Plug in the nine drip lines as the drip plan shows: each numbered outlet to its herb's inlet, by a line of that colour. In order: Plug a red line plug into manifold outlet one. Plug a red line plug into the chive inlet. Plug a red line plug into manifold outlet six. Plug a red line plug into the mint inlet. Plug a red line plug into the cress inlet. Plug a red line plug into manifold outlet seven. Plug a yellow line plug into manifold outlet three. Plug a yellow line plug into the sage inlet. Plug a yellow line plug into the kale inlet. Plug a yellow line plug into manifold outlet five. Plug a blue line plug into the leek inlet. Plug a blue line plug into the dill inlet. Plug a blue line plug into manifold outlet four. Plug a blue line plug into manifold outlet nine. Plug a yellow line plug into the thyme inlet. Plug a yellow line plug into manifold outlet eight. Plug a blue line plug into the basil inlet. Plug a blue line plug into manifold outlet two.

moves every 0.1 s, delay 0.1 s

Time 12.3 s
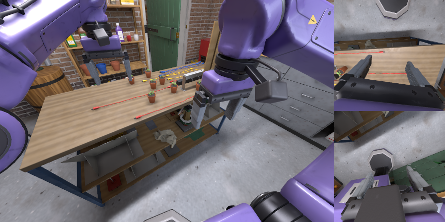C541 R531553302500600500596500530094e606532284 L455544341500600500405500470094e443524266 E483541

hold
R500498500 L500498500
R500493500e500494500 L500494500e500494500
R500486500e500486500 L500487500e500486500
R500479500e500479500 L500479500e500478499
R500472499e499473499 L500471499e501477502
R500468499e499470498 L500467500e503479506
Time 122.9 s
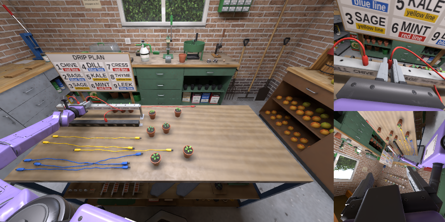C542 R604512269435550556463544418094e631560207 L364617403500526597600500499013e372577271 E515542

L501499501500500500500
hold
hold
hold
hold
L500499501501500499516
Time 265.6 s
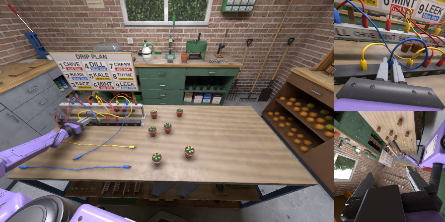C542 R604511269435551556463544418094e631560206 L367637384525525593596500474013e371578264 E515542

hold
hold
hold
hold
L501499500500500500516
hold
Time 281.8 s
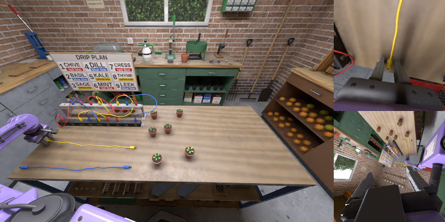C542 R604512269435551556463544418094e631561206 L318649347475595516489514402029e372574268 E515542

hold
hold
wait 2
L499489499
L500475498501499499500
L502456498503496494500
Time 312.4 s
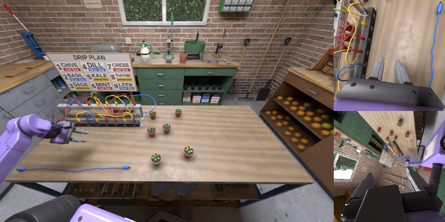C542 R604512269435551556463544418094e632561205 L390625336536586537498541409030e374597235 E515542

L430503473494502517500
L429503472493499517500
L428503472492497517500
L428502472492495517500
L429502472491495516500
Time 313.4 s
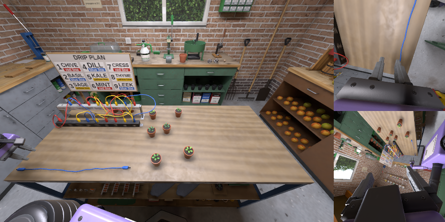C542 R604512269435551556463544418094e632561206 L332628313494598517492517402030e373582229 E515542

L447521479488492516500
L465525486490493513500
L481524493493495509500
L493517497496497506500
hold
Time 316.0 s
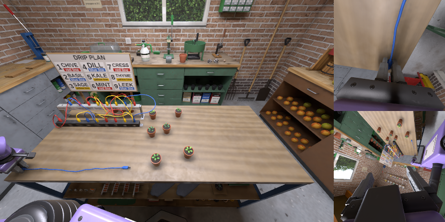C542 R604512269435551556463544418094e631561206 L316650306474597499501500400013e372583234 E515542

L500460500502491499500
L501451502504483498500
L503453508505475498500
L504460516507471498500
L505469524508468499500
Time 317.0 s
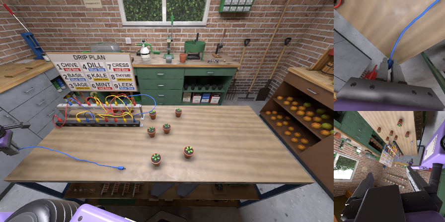C542 R604512269435551556463544418094e632561206 L319624318475597500559515421013e370578244 E515542

L505489541516471507500
L505489542518472507500
L505489543520473508500
L505490544522475508500
L505489544524477509500
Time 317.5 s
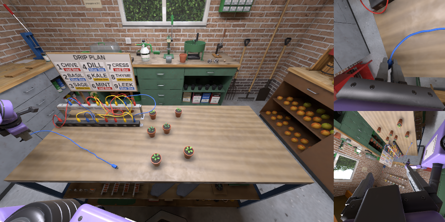C542 R604512269435551556463544418094e632561206 L321620335465593510583536457013e370580252 E515542

L505489544525479508500
L505488544527481508500
L505488544529482507500
L506488545531484506500
L506488545532487505500
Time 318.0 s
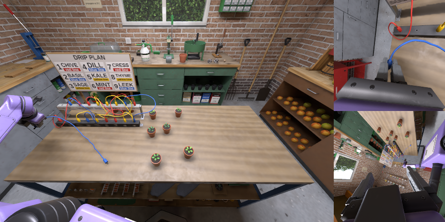C542 R604512269435551556463544418094e632561206 L323615356447579530584554505013e371582258 E515542

L506487545532489503500
L507487545533490502500
L507486545534491500500
L507487544534492499500
L507486544534493497500
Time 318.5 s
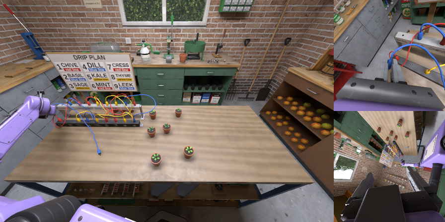C542 R604512269435551556463544418094e632561206 L325610373438561550579547539013e371582262 E515542

L505489543534494495500
L497498543534495494500
L488510542532495493500
L479519540527496493500
L474522537521498494500
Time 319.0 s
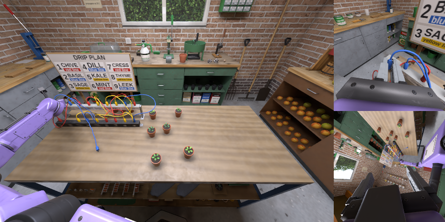C542 R604512269435551556463544418094e632561206 L325607391435536567576517563013e373579271 E515542

L475518530
L481511522506500498500
L489505512
L494502505
hold
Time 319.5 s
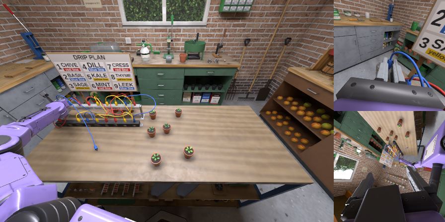C542 R604512269435551556463544418094e632561205 L317613403436526572575500566013e381574288 E515542

hold
hold
hold
L501501499
hold
L501503499
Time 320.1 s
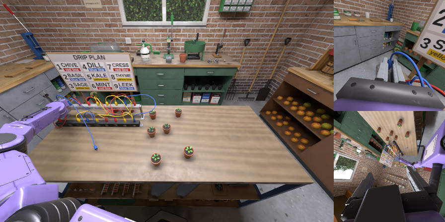C542 R604512269435551556463544418094e632561205 L316614403436526572575500566013e382574289 E515542

L501505500
L501508500
L500508500
L500507500
hold
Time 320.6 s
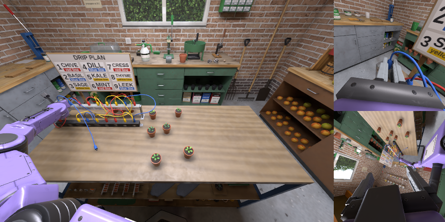C542 R604512269435551556463544418094e631561206 L316615403436526572575500566013e382575290 E515542

hold
hold
hold
hold
L500507500
L500511500498500499500
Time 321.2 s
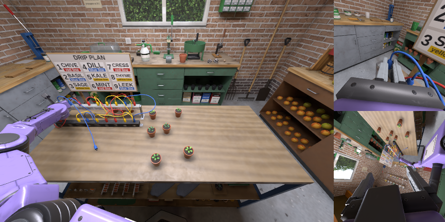C542 R604512269435551556463544418094e631561206 L316616403436526572575500566013e382575290 E515542

L500515500
L499517500497500498500
hold
L499511500
L500506500498500499500
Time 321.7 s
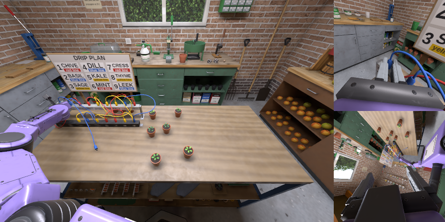C542 R604513269435550556463544418094e631561206 L316618404436525572575500567013e382576292 E515542

L500500500499500500500
L500499500
hold
hold
hold
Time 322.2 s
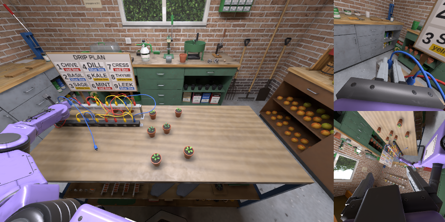C542 R604512269435551556463544418094e632561206 L316618403436526572575500567013e382575290 E515542

hold
hold
L500499500500500500516
hold
hold
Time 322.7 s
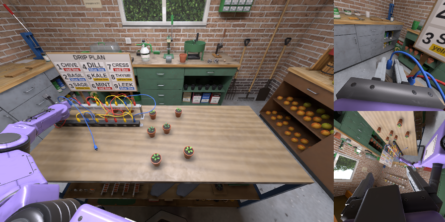C542 R604512269435551556463544418094e632561205 L316618403436526572575500567030e382575290 E515542

hold
L504499495
L512496486500500499500
L523490474500501496500
L533481465500502490500
L541478460500504482500e475528431
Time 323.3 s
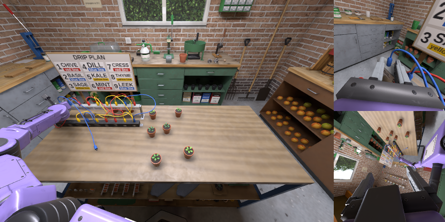C542 R604512269435551556463543418094e632561205 L319616399436527572575500567029e378575283 E515542

L547483461499507475500e484530435
L549492463498510470500e491526444
L550501465496512468500e495519454
L551508467495514468500e498515462
L551511467493516469500e500513467
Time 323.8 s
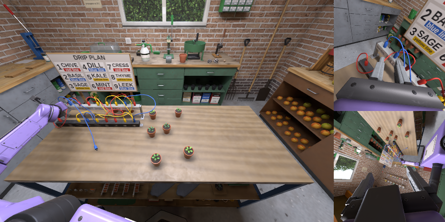C542 R604512269435551556463544418094e632561206 L338612384455547576576475560029e371586258 E515542

L551513467490518470500
L551514466487519472500
L552515465483519475500
L552515464478519479500
L550514462473518484500
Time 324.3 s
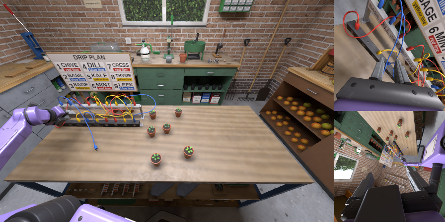C542 R604512269435551556463544418094e632561206 L358617370497569573574453548029e371590247 E515542

L548515461469516489500
L547514460467513494500
L545515459465509498500
L543515459464506500500
L541517460464504502500
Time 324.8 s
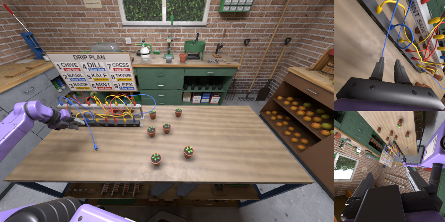C542 R604512269435551556463544418094e632561206 L378623354520591537577462551029e370584250 E515542

L537521463464502503500
L530527468466500504500
L521530476471499503500
L512529485479498502500
L505522492487499501500
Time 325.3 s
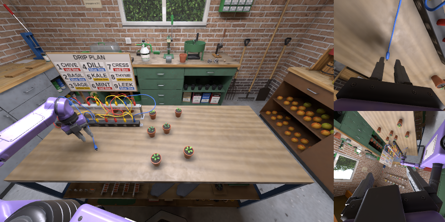C542 R604512269435551556463544418094e632561206 L392632339517598490579492561029e371578261 E515542

L501513497
hold
hold
hold
L500500500
hold
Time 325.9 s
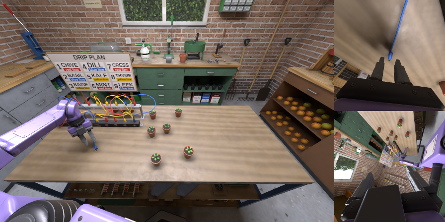C542 R604512269435551556463544418094e632561206 L393638338516597479579500562029e372578266 E515542

L502506499500498500500
L505515497500496500500
L506524496500495500500
L504529497
L502527498
L501522499
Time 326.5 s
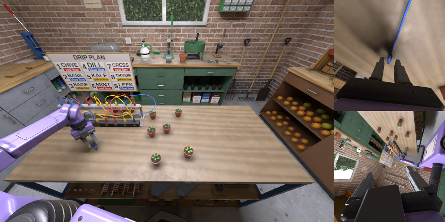C542 R604512269435551556463544418094e632561206 L395644337517597480576500565029e371578266 E515542

L500515499
hold
L500503500
hold
hold
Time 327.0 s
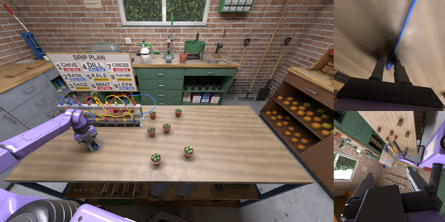C542 R604512269435551556463544418094e631561206 L395650337517597480576500565029e371578267 E515542

L500502500500500500470
hold
hold
hold
hold
hold
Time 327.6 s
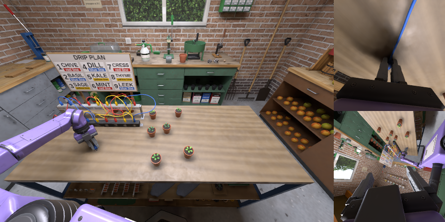C542 R604512269435551556463544418094e632561206 L395650337517597481576500565013e372578267 E515542

L500489500
L500474501501500501500
L498456503507502504500
L494446505514504508500e495498476
L484447510522506512500
L472454515527507514500
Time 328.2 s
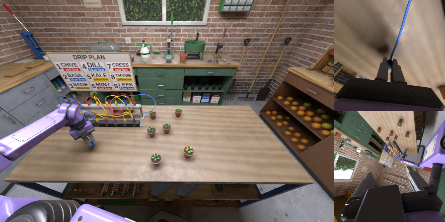C542 R604512269435551556463544418094e632561205 L394639337513598487577498564013e371578262 E515542

L460467520529508515500
L451478524530508516500
L446486526531508516500
L444491527532508517500
L443493527532508517500
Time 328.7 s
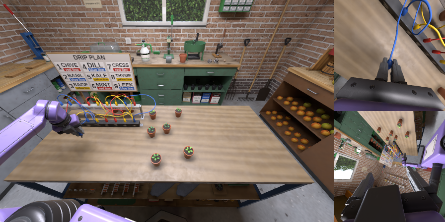C542 R604512269435551556463544418094e632561206 L379625345493596527584491553013e370581248 E515542

L442494527532508517500e506520469
L442495527532509516500
L442496526532509516500
L444497525532508516500
L446501525532508516500
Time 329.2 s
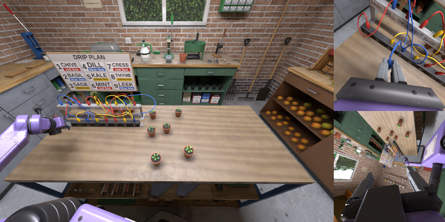C542 R604512269435551556463544418094e632561206 L352622358479568570593492536013e373592236 E515542

L453512530530508516500
L462524536527507514500
L473530542522505511500
L480529545516503508500
L486521539509501505500
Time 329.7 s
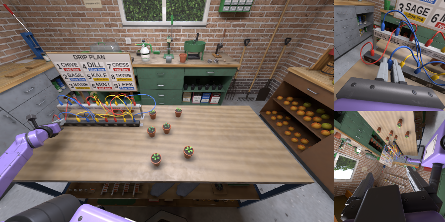C542 R604512269435551556463544418094e632561206 L337627370478535591597498525013e374599241 E515542

L489512530504500503500
L493505518
hold
hold
L499500501
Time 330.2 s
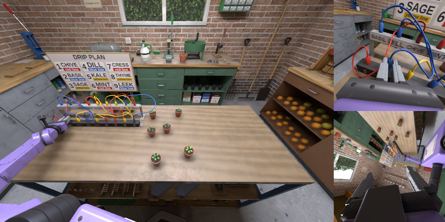C542 R604512269435551556463544418094e632561206 L333633382477526594597500524013e372591255 E515542

hold
hold
hold
L500501500
L500502500
L500504500
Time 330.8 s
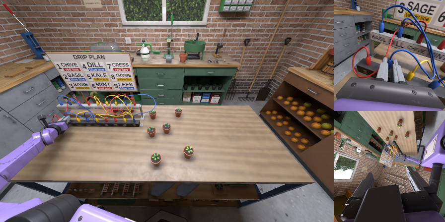C542 R604512269435551556463544418094e632561206 L333633382477526594597500524013e372591256 E515542

L500506500
L500507500
L500507500
L500506500
L500505500
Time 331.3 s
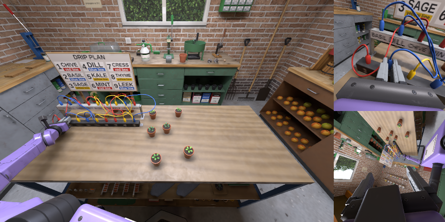C542 R604512269435551556463544418094e632561206 L333635383477526594597500524013e372591257 E515542

hold
hold
L500508500
L500512500498500500500
L500515500497500499500
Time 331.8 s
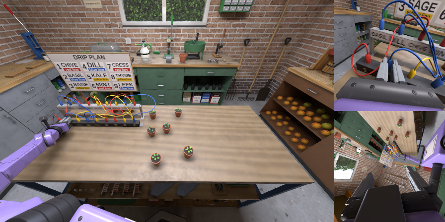C542 R604512269435551556463544418094e631561206 L332636383477525594597500524013e372591258 E515542

L499516500496500499500
L499516500
L499513500
L500505500498500499500
L500500499499500499500
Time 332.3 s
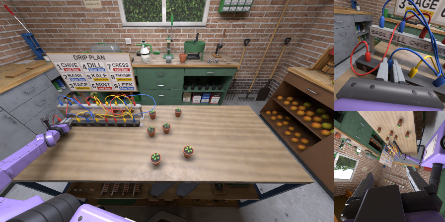C542 R604512269435550556463544418094e631561206 L332637383477526594597501524013e371591260 E515542

L500498499500500500500
hold
L500498500
hold
hold
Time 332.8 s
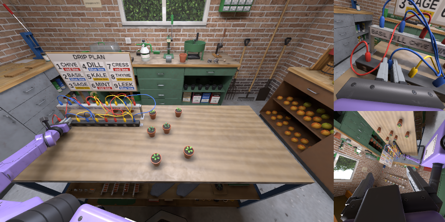C542 R604512269435551556463544418094e632561206 L333637382477526594597500524013e372592257 E515542

L500498500500500500516
hold
hold
hold
L500501498
L503499488
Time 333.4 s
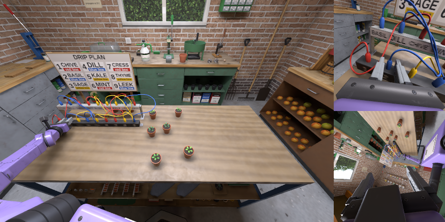C542 R604512269435551556463544418094e632561206 L332637383477526594597500524029e372591258 E515542

L507495476500501500500
L510485462500502500500
L511474454499503500500
L511471460498505500500
L512474472498507500500
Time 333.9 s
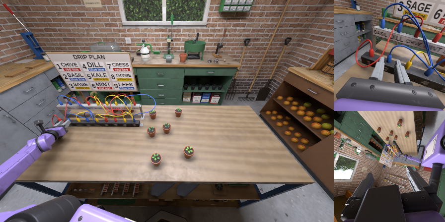C542 R604512269435551556463544418094e632561206 L335633372478527594597500522029e372593244 E515542

L515480484497508500500
L516484490497509500500
L515484490497509500500
L515480487496510500500e504456500
L520473482495514500500e509446500
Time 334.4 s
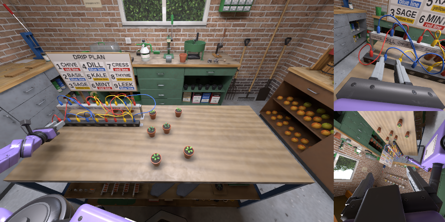C542 R604512269435551556463544418094e632561205 L340624363487530594599502513029e371570239 E515542

L525466479493519500500e514438502
L530463478491523500500
L532462478489524500500
L529468480490522499500
L522475484492517499500
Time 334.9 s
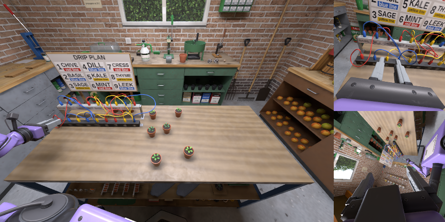C542 R604512269435551556463544418094e632561206 L349611355510539591599502488029e376547240 E515542

L514484489495511499500
hold
L502497498
L500499500500501500500
hold
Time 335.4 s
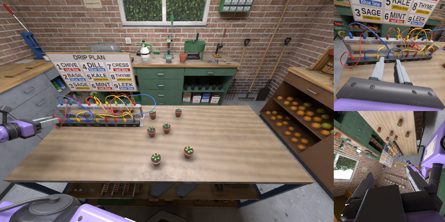C542 R604512269435551556463544418094e632561206 L355604350525546585596500472029e381538241 E515542

L500500500
hold
hold
hold
hold
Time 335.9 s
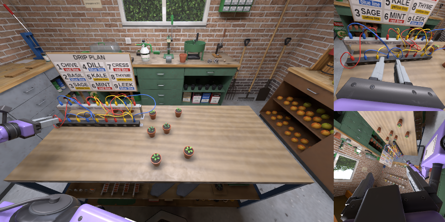C542 R604512269435551556463544418094e632561206 L355604350525546585596500472029e381538241 E515542

hold
hold
hold
hold
hold
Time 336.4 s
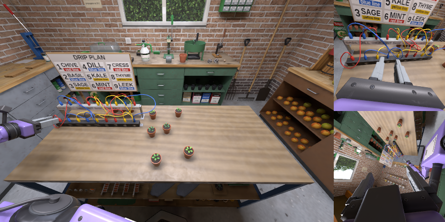C542 R604512269435551556463544418094e632561206 L355604350525546585596500472029e381538241 E515542

done
